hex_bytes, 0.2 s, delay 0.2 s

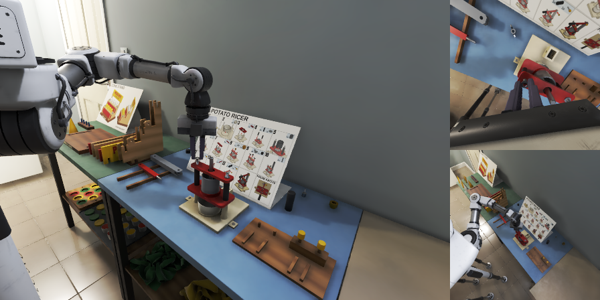R -70 272 601, 0 100 0, 100 0 2, 14. Base. Camera 456, 2 38 92, 100 -6 0

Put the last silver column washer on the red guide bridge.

7FD80385C800800800FFF800800800
